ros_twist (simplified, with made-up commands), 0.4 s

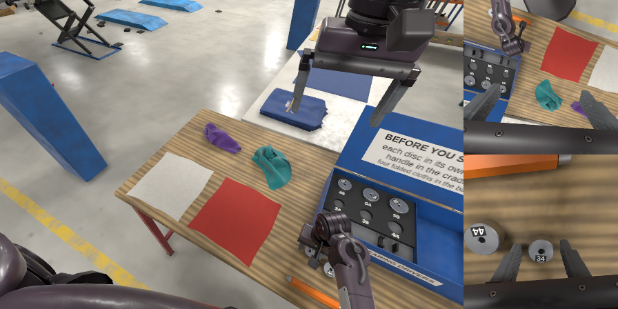R 416 -159 23, 0 0 -100, 20 98 0, 52. L 441 -53 550, 0 0 -100, 0 100 0, 110. Base. Head 17 49. Camera 129 22 759, 63 20 -75, 30 -96 0

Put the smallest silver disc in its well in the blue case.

right_twist: {linear: {x: 0.001, y: 0.001, z: -0.001}, angular: {x: 0.00, y: 0.01, z: 0.00}}
right_gripper: {position: 0.023}
left_twist: {linear: {x: 0.000, y: 0.000, z: 0.000}, angular: {x: 0.00, y: 0.00, z: 0.00}}
left_gripper: {position: 0.110}
cmd_vel: {linear: {x: 0.000, y: 0.000}, angular: {z: 0.000}}
head: {pan: 0.00, tilt: 0.00}
